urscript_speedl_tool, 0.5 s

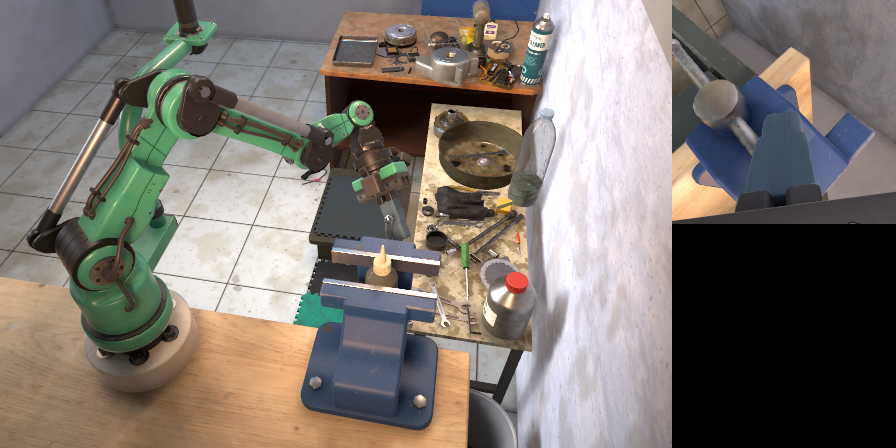R 72 562 517, 33 61 -72, 77 -62 -17, 0. Camera 654, -3 72 69, 100 4 0

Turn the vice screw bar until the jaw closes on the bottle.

speedl(in_tool([0.028, -0.158, 0.037, 0.00, 0.00, 0.00]), a=5)
rq_move(255)
